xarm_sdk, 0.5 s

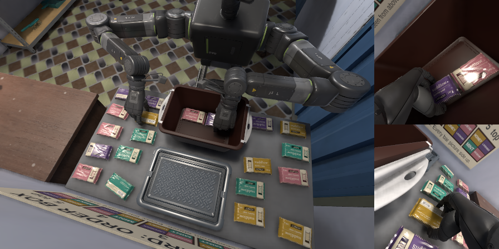R 508 -260 22, 0 0 -100, 100 0 0, 35, tips 15 13 124, 15 82 126, 6 43 74, -10 41 65, -21 39 59. L 454 58 32, -34 0 -94, -94 1 34, 37, tips 14 -12 125, 14 -82 126, 6 -45 62, -10 -43 56, -22 -42 51. Base. Camera 782 39 666, -40 -15 -90, -27 96 -4
right.set_servo_cartesian([508.0, -260.4, 22.0, 179.8, 0.0, 90.2])
right.set_gripper_position(312)
right.move_thumb(14.8, 12.6, 124.5)
right.move_index(14.6, 82.3, 125.7)
right.move_middle(6.1, 43.3, 74.3)
right.move_ring(-9.7, 40.8, 65.4)
right.move_little(-21.1, 38.6, 59.5)
left.set_servo_cartesian([453.9, 58.4, 32.3, 160.2, -0.2, -90.3])
left.set_gripper_position(327)
left.move_thumb(14.2, -11.5, 124.7)
left.move_index(14.2, -82.2, 125.7)
left.move_middle(6.5, -44.7, 62.4)
left.move_ring(-10.1, -43.3, 55.9)
left.move_little(-21.8, -41.6, 51.2)
base.move(0.0, 0.0, 0.0)

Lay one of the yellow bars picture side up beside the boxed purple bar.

right.set_servo_cartesian([507.8, -260.6, 27.8, 179.8, 0.0, 90.2])
right.set_gripper_position(162)
right.move_thumb(16.5, 39.0, 119.5)
right.move_index(17.6, 55.8, 120.7)
right.move_middle(6.1, 43.3, 70.2)
right.move_ring(-9.7, 40.8, 61.5)
right.move_little(-20.2, 39.0, 55.3)
left.set_servo_cartesian([454.1, 58.3, 111.7, 160.1, -0.5, -90.0])
left.set_gripper_position(346)
left.move_thumb(14.2, -9.7, 124.7)
left.move_index(14.3, -83.7, 125.7)
left.move_middle(6.5, -43.0, 69.7)
left.move_ring(-10.1, -42.6, 60.1)
left.move_little(-21.8, -40.0, 54.9)
base.move(0.0, 0.1, 0.0)
